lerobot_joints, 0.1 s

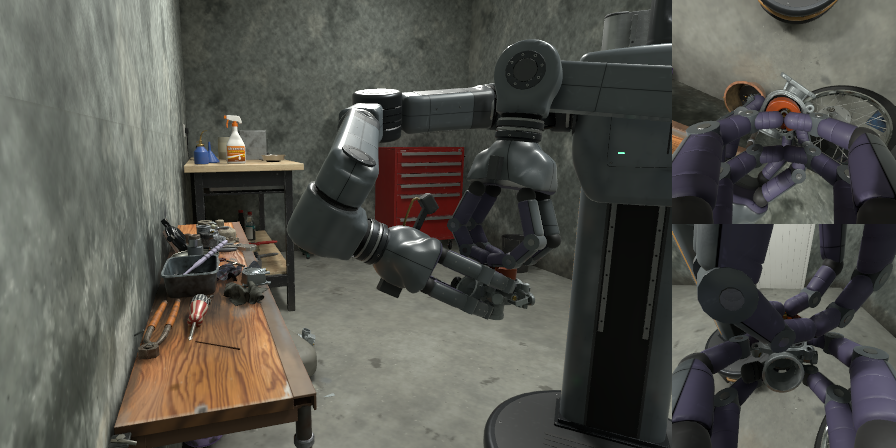R joints 85 58 -99 81 151 -97 -24, 527 -234 120, -55 71 -44, 77 64 8, 53, tips 22 -36 175, 22 36 175, -22 11 174, -22 -16 174. L joints 81 4 -83 96 77 -93 -19, 529 -222 161, 8 -9 -99, 35 93 -5, 1, tips 22 9 156, 22 -11 157, -22 -7 155, -22 7 155. Torso joints 488. Camera 1171 -130 337, -86 -47 -18, -48 88 0
{"right_j1.pos": 84.8, "right_j2.pos": 58.2, "right_j3.pos": -99.0, "right_j4.pos": 80.7, "right_j5.pos": 150.6, "right_j6.pos": -97.0, "right_j7.pos": -23.9, "right_grip.pos": 35, "right_thumb_x.pos": 22.5, "right_thumb_y.pos": -36.3, "right_thumb_z.pos": 175.5, "right_index_x.pos": 22.1, "right_index_y.pos": 35.6, "right_index_z.pos": 174.7, "right_middle_x.pos": -22.1, "right_middle_y.pos": 11.0, "right_middle_z.pos": 174.2, "right_ring_x.pos": -22.1, "right_ring_y.pos": -16.5, "right_ring_z.pos": 173.5, "left_j1.pos": 80.9, "left_j2.pos": 3.6, "left_j3.pos": -82.6, "left_j4.pos": 96.3, "left_j5.pos": 76.9, "left_j6.pos": -92.7, "left_j7.pos": -19.4, "left_grip.pos": 0, "left_thumb_x.pos": 21.7, "left_thumb_y.pos": 9.2, "left_thumb_z.pos": 156.1, "left_index_x.pos": 22.1, "left_index_y.pos": -10.6, "left_index_z.pos": 156.6, "left_middle_x.pos": -22.1, "left_middle_y.pos": -7.2, "left_middle_z.pos": 154.8, "left_ring_x.pos": -22.1, "left_ring_y.pos": 7.4, "left_ring_z.pos": 154.8, "t1.pos": 488.5}

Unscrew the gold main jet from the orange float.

{"right_j1.pos": 85.0, "right_j2.pos": 58.4, "right_j3.pos": -99.0, "right_j4.pos": 81.1, "right_j5.pos": 150.7, "right_j6.pos": -97.0, "right_j7.pos": -23.6, "right_grip.pos": 25, "right_thumb_x.pos": 21.4, "right_thumb_y.pos": -11.5, "right_thumb_z.pos": 167.6, "right_index_x.pos": 27.1, "right_index_y.pos": 3.5, "right_index_z.pos": 163.6, "right_middle_x.pos": -18.1, "right_middle_y.pos": -2.0, "right_middle_z.pos": 169.1, "right_ring_x.pos": -20.1, "right_ring_y.pos": -8.5, "right_ring_z.pos": 171.5, "left_j1.pos": 78.9, "left_j2.pos": 4.8, "left_j3.pos": -81.0, "left_j4.pos": 97.7, "left_j5.pos": 75.0, "left_j6.pos": -94.1, "left_j7.pos": 5.0, "left_grip.pos": 0, "left_thumb_x.pos": 21.7, "left_thumb_y.pos": 0.7, "left_thumb_z.pos": 150.5, "left_index_x.pos": 22.1, "left_index_y.pos": 4.9, "left_index_z.pos": 146.1, "left_middle_x.pos": -22.1, "left_middle_y.pos": 4.3, "left_middle_z.pos": 147.3, "left_ring_x.pos": -22.1, "left_ring_y.pos": -4.1, "left_ring_z.pos": 147.3, "t1.pos": 487.7}
